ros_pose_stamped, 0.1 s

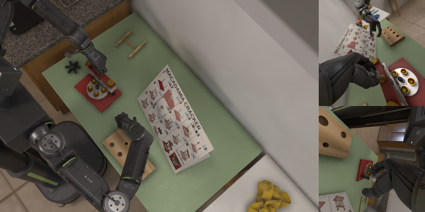R 379 -246 156, 58 41 -71, -66 74 -11, 44, tips 13 11 104, 20 67 106, 5 68 106, -8 34 55, -18 32 50. L 424 6 201, 0 1 -100, -20 98 1, 21, tips 13 -21 105, 20 -54 105, 5 -55 105, -8 -35 48, -18 -35 44. Base. Camera 155 -612 1550, 25 21 -94, 74 -67 4
right_pose: {position: {x: 0.3794, y: -0.2462, z: 0.1561}, orientation: {x: -0.348, y: 0.855, z: 0.086, w: 0.374}}
right_gripper: {position: 0.0444}
right_thumb: {thumb_x: 0.0128, thumb_y: 0.0107, thumb_z: 0.1044}
right_index: {index_x: 0.0200, index_y: 0.0673, index_z: 0.1057}
right_middle: {middle_x: 0.0049, middle_y: 0.0681, middle_z: 0.1057}
right_ring: {ring_x: -0.0085, ring_y: 0.0338, ring_z: 0.0552}
right_little: {little_x: -0.0181, little_y: 0.0325, little_z: 0.0500}
left_pose: {position: {x: 0.4236, y: 0.0063, z: 0.2014}, orientation: {x: -0.099, y: 0.995, z: 0.006, w: 0.002}}
left_gripper: {position: 0.0209}
left_thumb: {thumb_x: 0.0132, thumb_y: -0.0214, thumb_z: 0.1047}
left_index: {index_x: 0.0201, index_y: -0.0545, index_z: 0.1052}
left_middle: {middle_x: 0.0048, middle_y: -0.0554, middle_z: 0.1048}
left_ring: {ring_x: -0.0081, ring_y: -0.0348, ring_z: 0.0482}
left_little: {little_x: -0.0180, little_y: -0.0346, little_z: 0.0436}
base: {forward: 0.0000, left: 0.0000, turn_left: 0.000}

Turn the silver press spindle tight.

right_pose: {position: {x: 0.3803, y: -0.2460, z: 0.1554}, orientation: {x: -0.348, y: 0.855, z: 0.086, w: 0.373}}
right_gripper: {position: 0.0443}
right_thumb: {thumb_x: 0.0124, thumb_y: 0.0113, thumb_z: 0.1044}
right_middle: {middle_x: 0.0049, middle_y: 0.0682, middle_z: 0.1056}
right_ring: {ring_x: -0.0085, ring_y: 0.0338, ring_z: 0.0545}
right_little: {little_x: -0.0179, little_y: 0.0324, little_z: 0.0501}
left_pose: {position: {x: 0.4248, y: 0.0082, z: 0.2008}, orientation: {x: 0.147, y: 0.989, z: 0.000, w: -0.001}}
left_gripper: {position: 0.0061}
left_thumb: {thumb_x: 0.0130, thumb_y: -0.0373, thumb_z: 0.1004}
left_index: {index_x: 0.0190, index_y: -0.0480, index_z: 0.1034}
left_middle: {middle_x: 0.0048, middle_y: -0.0485, middle_z: 0.1021}
left_ring: {ring_x: -0.0082, ring_y: -0.0353, ring_z: 0.0476}
left_little: {little_x: -0.0180, little_y: -0.0356, little_z: 0.0426}
base: {forward: 0.0002, left: -0.0002, turn_left: 0.000}
